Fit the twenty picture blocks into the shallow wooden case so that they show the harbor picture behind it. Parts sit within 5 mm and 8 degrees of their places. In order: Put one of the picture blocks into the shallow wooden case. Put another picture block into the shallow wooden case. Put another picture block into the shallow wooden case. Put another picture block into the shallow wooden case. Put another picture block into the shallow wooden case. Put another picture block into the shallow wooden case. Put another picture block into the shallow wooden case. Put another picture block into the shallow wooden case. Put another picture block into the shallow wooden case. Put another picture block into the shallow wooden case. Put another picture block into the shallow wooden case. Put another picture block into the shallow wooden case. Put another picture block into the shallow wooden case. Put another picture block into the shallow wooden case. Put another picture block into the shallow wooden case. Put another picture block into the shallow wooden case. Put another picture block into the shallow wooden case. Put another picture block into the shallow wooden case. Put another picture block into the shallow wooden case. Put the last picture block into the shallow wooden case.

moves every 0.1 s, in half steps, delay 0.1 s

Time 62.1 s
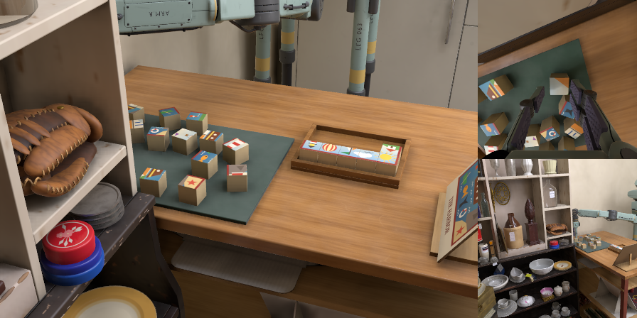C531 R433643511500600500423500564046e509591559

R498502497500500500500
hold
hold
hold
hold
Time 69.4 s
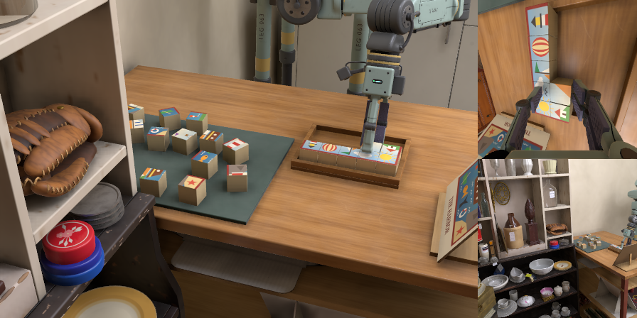C531 R566649517488593466532536587054e624606610

R500482500506500498500
R497464502514500496500
R482460502520498494500
R460470505523494492492
R424478511527490490500
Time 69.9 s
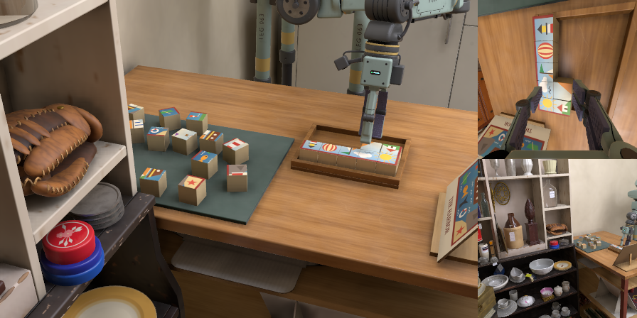C531 R564643517490596474533528590054e622601606

R393482520529486490500
R380486521526484492500
R374488523522484493500
R372490527514484496500
R374492527509482499500
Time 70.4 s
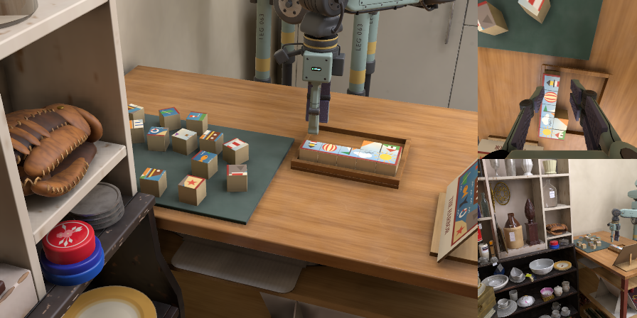C531 R535638522500600497521503598046e605588584

R373494528504482502500
R373496525501482502500
R374500527500484500500
R374502527500484500500
R375504529499484503500
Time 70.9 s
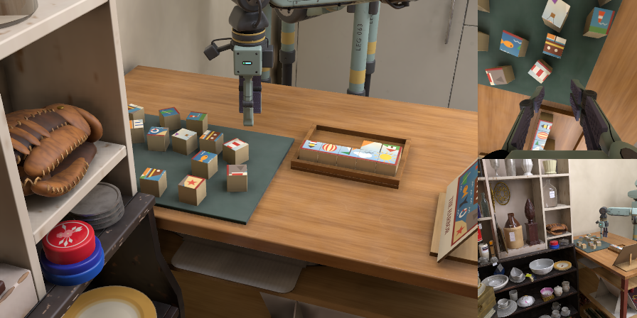C531 R502637529501600500506500600046e585583570

R377506528499482503500
R374510527498482501500e402506459
R373512525498484501500e396524458
R374514527501484502500e393526465
R377516528501484502500e391516476
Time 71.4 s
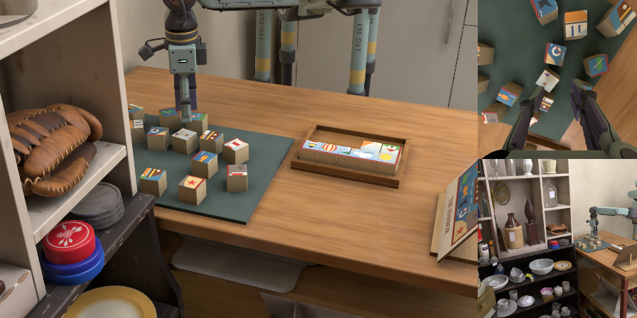C531 R470640536500600500491500600046e560583559

R388514526498486501500
R406514521498492501500
R438508512498496501500
R467506505
R488502500
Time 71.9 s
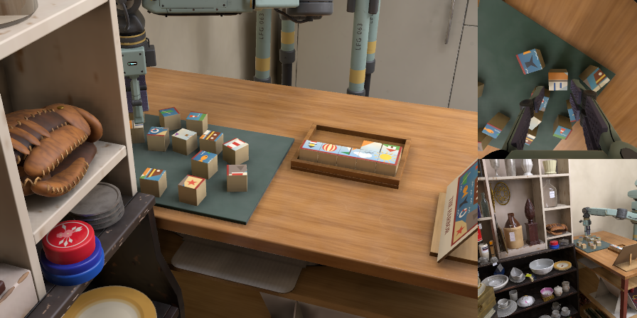C531 R447643542501600500482500598046e536585555

hold
hold
hold
hold
R500518500
R501532502501498502500
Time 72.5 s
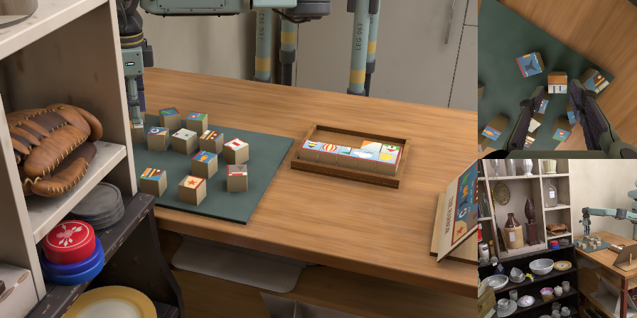C531 R445643542500600499482501598046e535586555

R501532502
R500516500500500500486
hold
R497502499
hold
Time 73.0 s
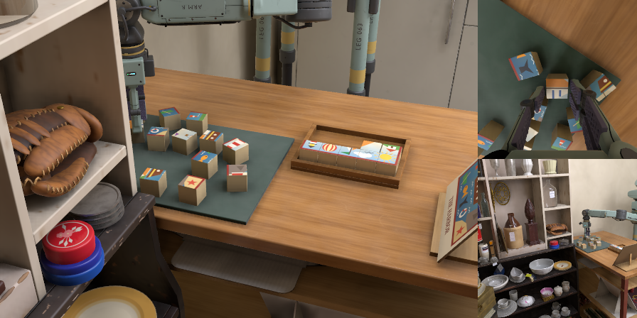C531 R445648542500600500481500598042e535588554

hold
hold
hold
hold
R500478500
R500454500500498500500
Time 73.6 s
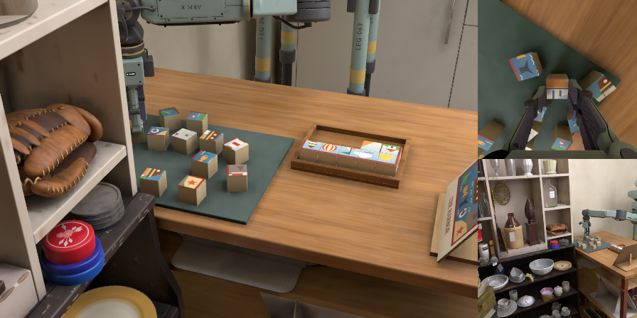C531 R445648542500600500481500598037e535588554

R504434499500496500500
R516434499500490500500
R548454493500468500500
R581476488500444500500e575482508
R606492483502426499500e599504505
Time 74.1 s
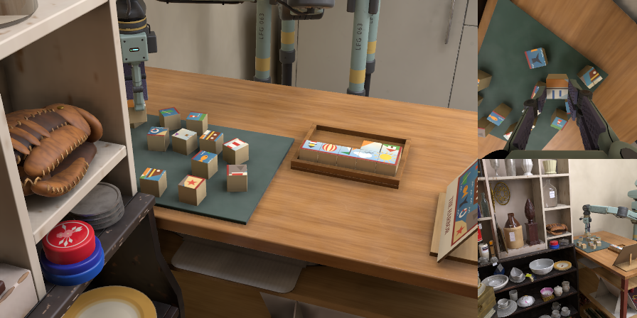C531 R449635541500600499471500596037e539581557

R618494483502416499500e609504513
R622494482502414499500
R625494483502414499500e609496532
R625496483502412499500e607512533
R625500483502412499500e603508540
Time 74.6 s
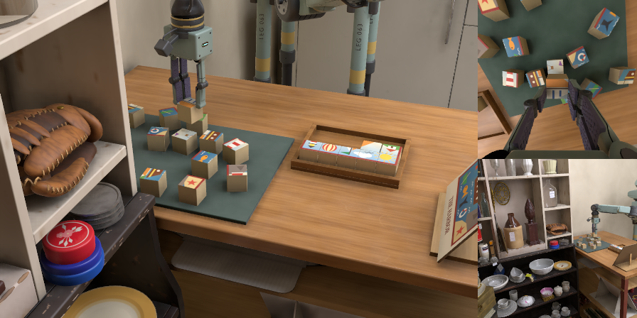C531 R479633537499600499415500553037e566580561

R625500483502412499500
R622502482502414499500
R625504483502412499500e584498560
R625506483499412498500e581518555
R622508482499414498500e573516557
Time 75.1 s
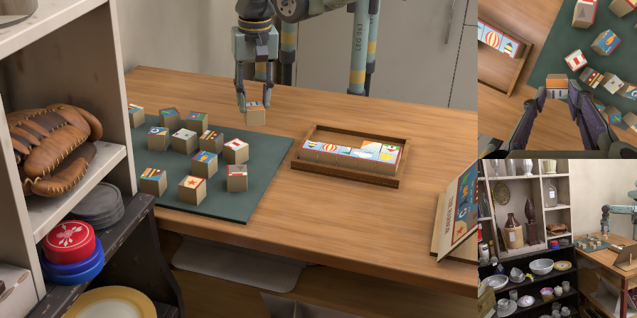C531 R511633533499600500403499477037e591580575

R622508482502414499500e563500564
R622508482502416499500e555494567
R624510481500418500500
R612510484500434500500
R592508488502456499500
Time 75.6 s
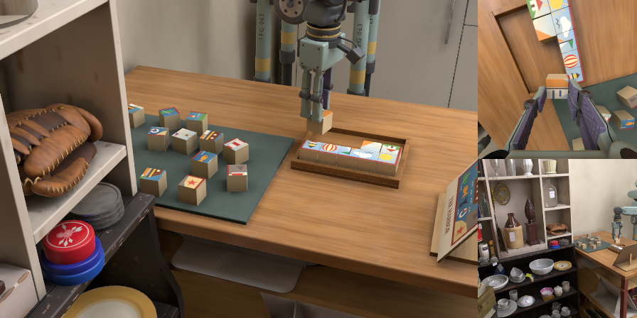C531 R543635528499600500446499416037e608582591

R564506492501476497500
R533504495
R512502497
hold
R500500500500500500500
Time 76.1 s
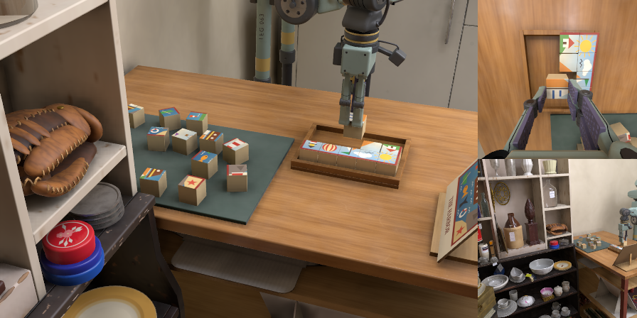C531 R558637526500600500465500406037e612582598

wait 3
R498502501
R497508502
R498522501
R500536500
R502544499
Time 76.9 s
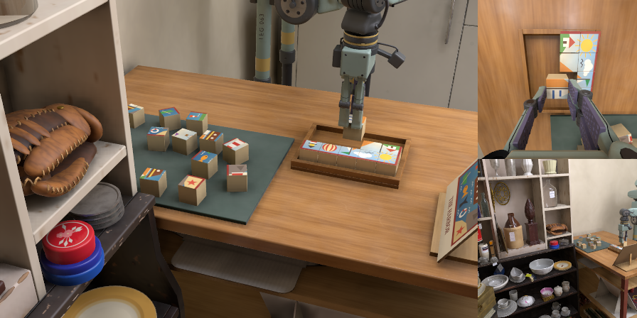C531 R558639526500600500465500406037e613582598

R503540498
R503530498
R503518498498498501500
R502510499
R503504501500500500517
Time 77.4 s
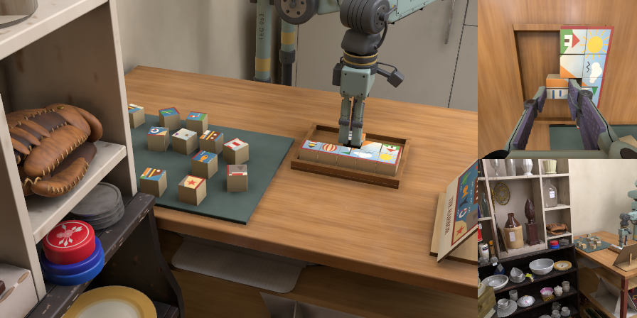C531 R558648526500600500465500406037e614586597

hold
R500500500
hold
hold
hold
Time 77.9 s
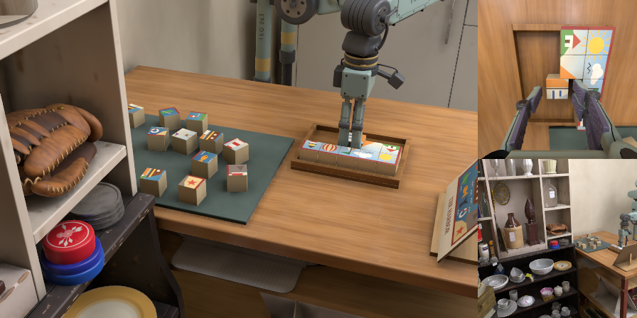C531 R558648526500600500465500406054e614587597

R500500500496500501500
R502498503478500507500
R502496506459500515500
R500500500453500519500
R495504489459500517500e539548567
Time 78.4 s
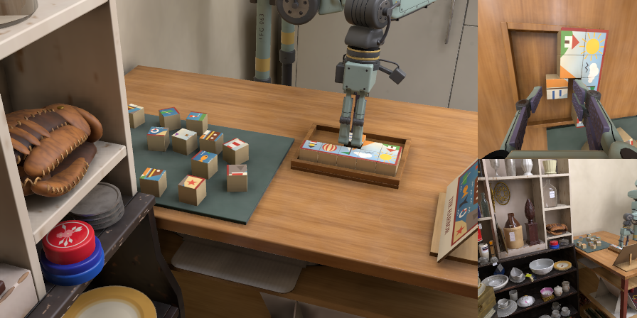C531 R559648526495599486466485407054e619588605

R491506475475500509500
R488502467
R490500473498500501500
R495500484
hold
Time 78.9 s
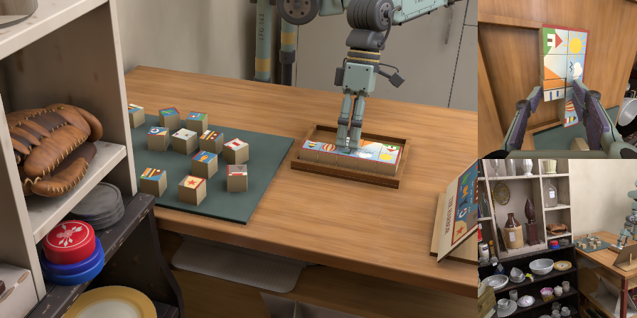C531 R556649521487593466468464413054e623594610

hold
hold
R500482500506500498500
R498464501513500494500
R482460502521502491500
R459468503525502491492
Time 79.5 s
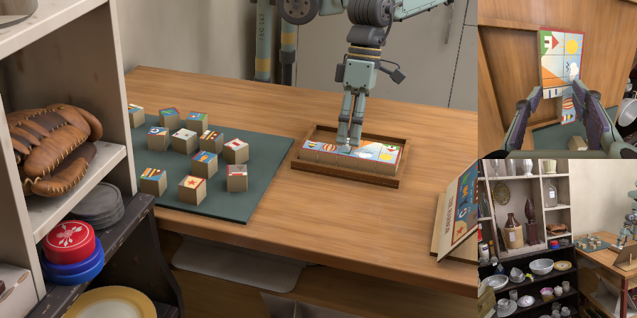C531 R556645520489595470467468411054e621592608

R420474505527506490500
R388478511527508490500
R368482514524510489500e417492392
R367486515521510491500e411508393
R368494514514510493500e410504410
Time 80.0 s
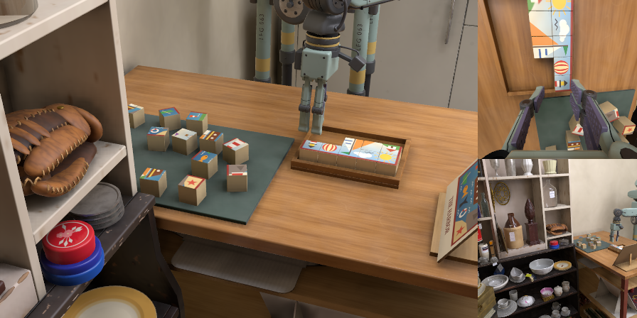C531 R538639522496599491461490408046e605583586

R369498516507510496500e410492428
R369502519502510499500
R369508519501510502500
R366514518501510502500
R371520518498508501500
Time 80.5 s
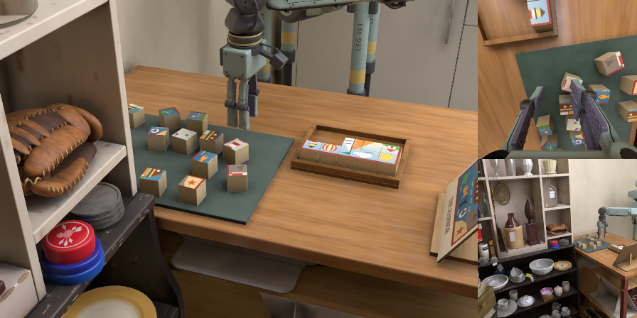C531 R504638526500600500453500412046e581582567

R382520517498506501500
R402518514498506501500
R432512509
R464508504
R488502500
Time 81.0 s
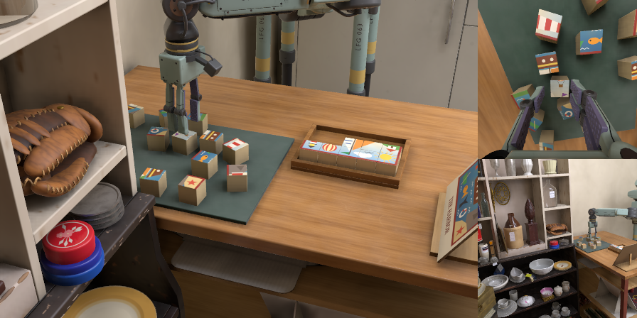C531 R472642531501600500447500415046e558583558

hold
R500500500
hold
hold
R500518500
R500534500
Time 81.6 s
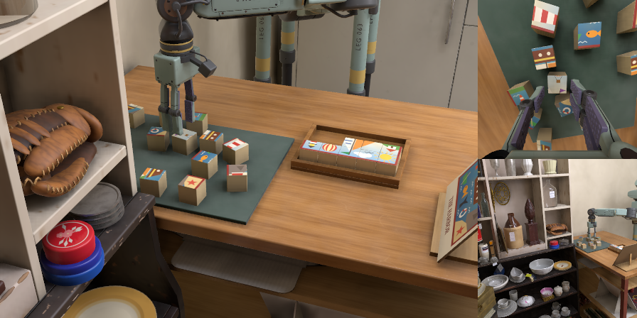C531 R471643531500600499447500415046e557583558

R500532500
R500516500500500500486
Re502512496
R502502499
hold
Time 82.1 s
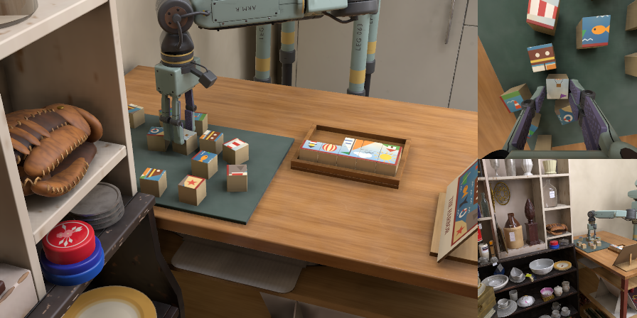C531 R471648531500600499447500415040e558586557

hold
hold
R500478500
R502454499
R504434499501502502500
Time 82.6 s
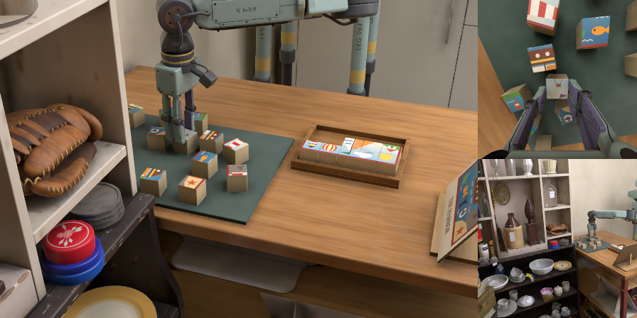C531 R471647531500600500447500415037e558586557

R516436499500508500500
R547452498500528500500
R579474496500546500500
R607488495502562499500
R617494496502568499500
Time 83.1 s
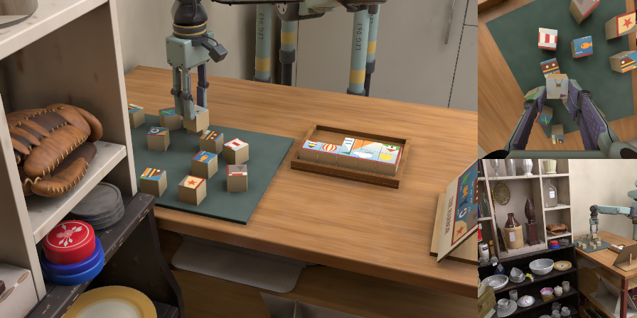C531 R480634530499600499433499426037e565582561

R621496495502572499500
R620498493500572500500
R622504492499574498500e588538543
R623508494501572497500e582524552
R620510493501570497500e574508559
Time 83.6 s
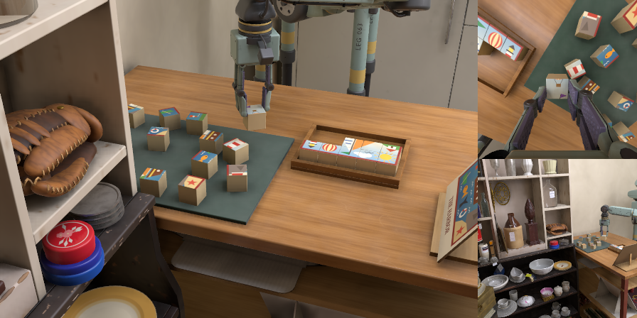C531 R511633529499600499402499481037e590589570

R620512493502566499500e570512559
R607514495500554500500e560506559
R592514495500538500500e549496556
R563510497499522498500e528488539
R532506498e515500519
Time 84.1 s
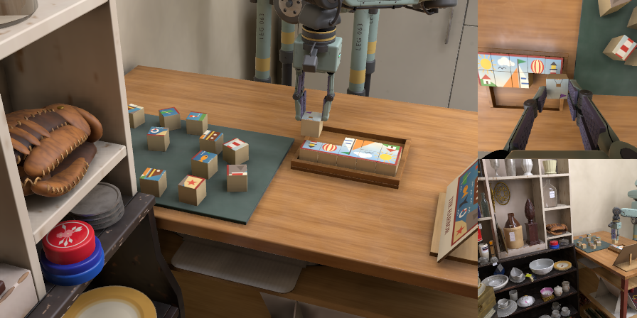C531 R540636527499600500405499531037e608591586

R512502500e503500505
hold
hold
hold
hold
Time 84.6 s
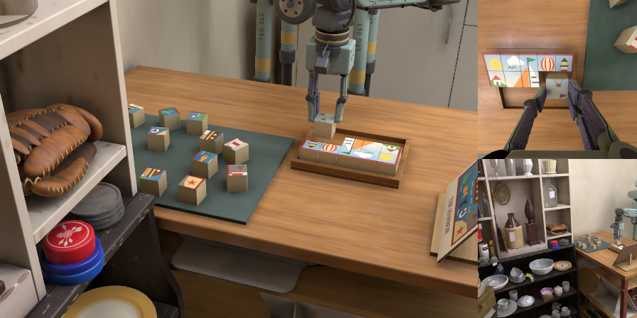C531 R544637527500600500406500535037e609590588

R499520498
R499540498
R499550498
R499542498
R499530498
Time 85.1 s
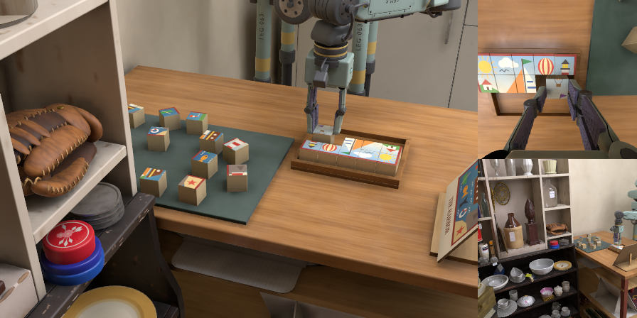C531 R544645527500600500406500535037e610593588

R499518498
R499510498
R499506498500500500517
hold
hold
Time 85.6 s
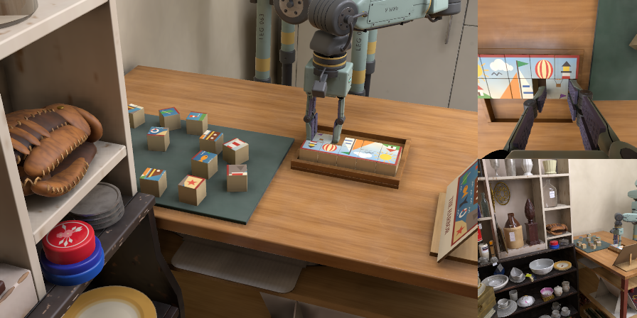C531 R544648527500600500406500535038e610596587

hold
hold
hold
R500500500498500497500
R497496502493500478500
R495494503485500459500
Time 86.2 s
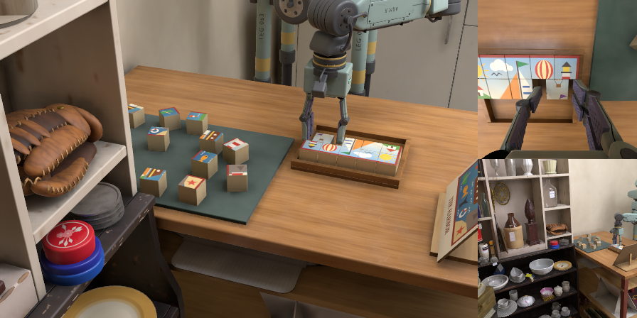C531 R544649526500600500406500535054e610595587

R500498500483500452500
R511504495484500458500
R525506491491500475500
R533502488
R528500491
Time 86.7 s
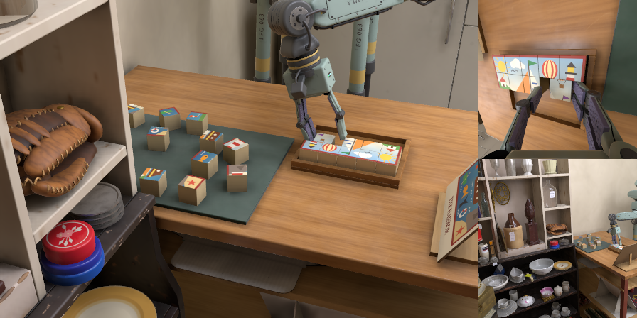C531 R545649526533594488412535532054e601584582

R516500495
R505500497
hold
hold
hold
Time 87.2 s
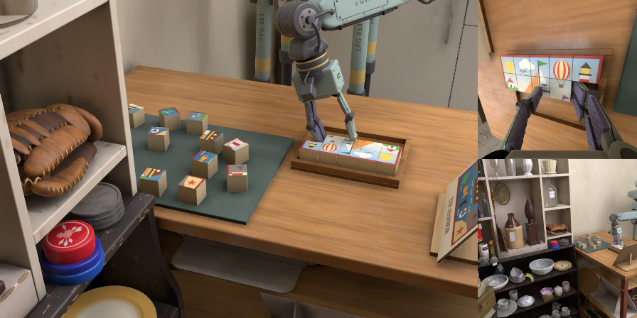C531 R549649524533593488412536532054e603584584

R500482500502500506500
R496464501504498514500
R484458498507488522500
R465464497508476526492
R433472493506452527500
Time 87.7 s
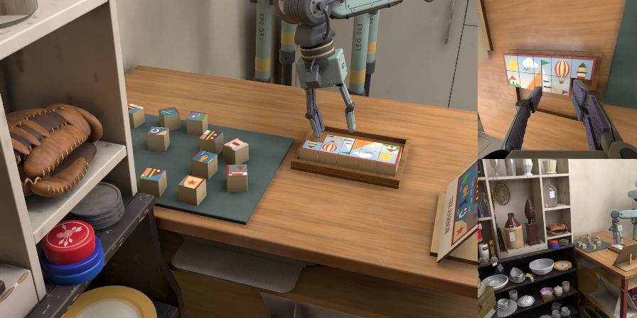C531 R548643524526596491409527530054e604584585

R404476491503432527500
R386482491500420526500
R382492491496416524500
R380504492497416517500
R383516493497422509500e433494453
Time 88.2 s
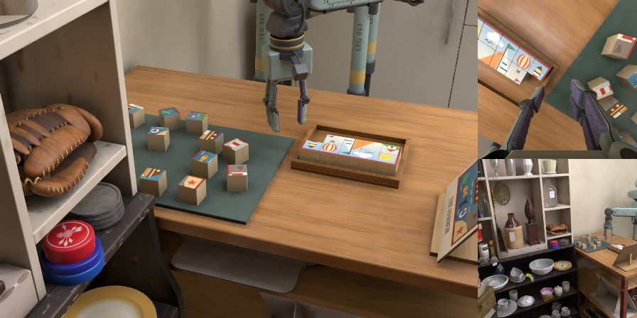C531 R522638522503600501406503467046e594583576

R390524493498436504500
R409526495498456501500
R436518497498476501500
R467510497498490501500
R489504498
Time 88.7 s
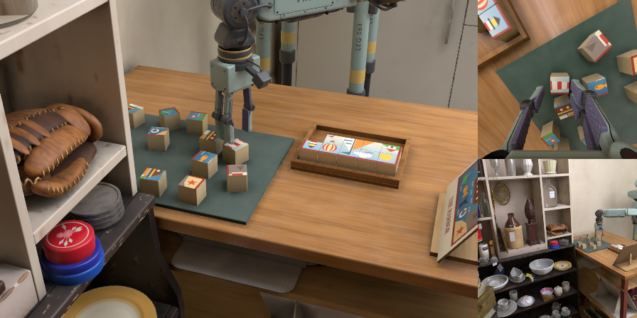C531 R499642521500600500427500431046e578582565

hold
hold
hold
hold
R500518500
R500532500
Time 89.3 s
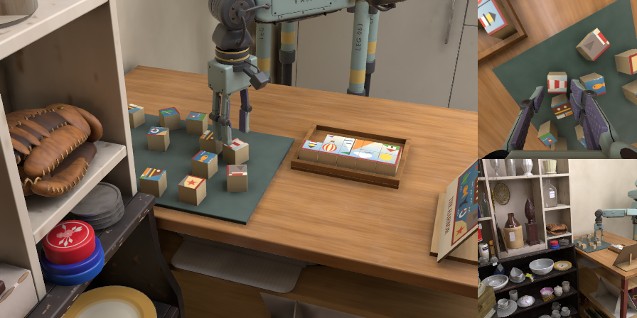C531 R498643520500600500428499431046e577582565

R500530500
R500516500500500500486
hold
R502502499
hold
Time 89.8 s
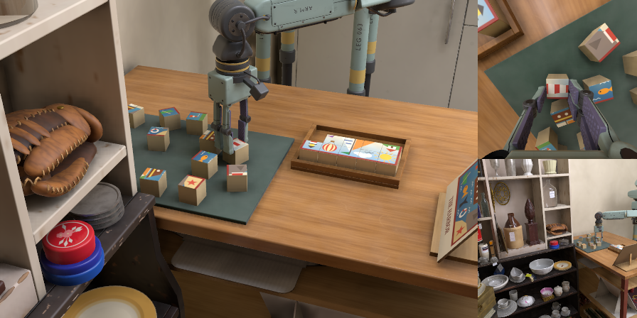C531 R498648521500600500428500431039e577584564

hold
hold
R500478500
R500454500
R504434502e500484507
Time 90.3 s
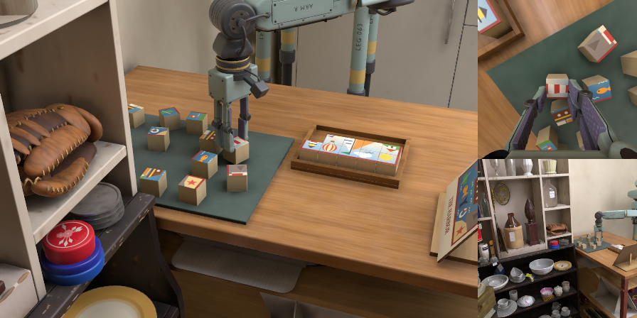C531 R498646520500600500428500431037e577584564

R515434505500496500500e509502503
R541450511502486499500e534504516
R570472519502474499500
R594488527500468500500
R603494530501464502500
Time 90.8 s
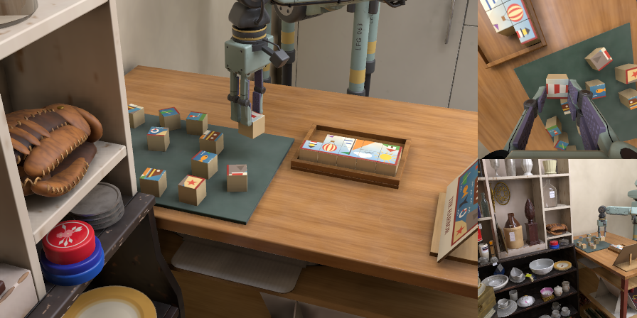C531 R508633523500600499437500422037e583582568

R607504533503464501500
R606510531502464499500
R594516527502472499500
R583518525502480499500
R554514517502490499500
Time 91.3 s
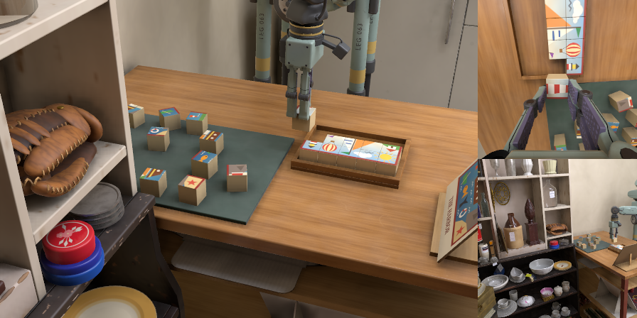C531 R532635530499600499461499408037e604580586

R530508509
R511504502
hold
R500500500
hold
hold
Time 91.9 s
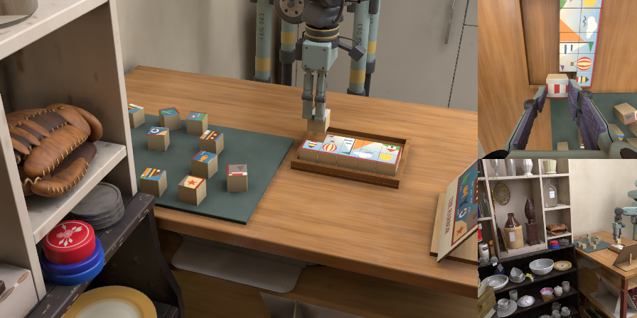C531 R540637533500600500465500406037e608581592

R502522499
R504542499500498500500
R502548499
R500540500e507524496
R500530500
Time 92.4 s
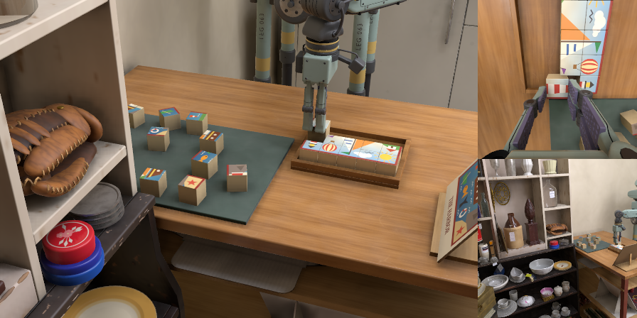C531 R540644533500600500466500406037e609584591

R500520500
R500510500
R500504500500500500517
hold
R500500500
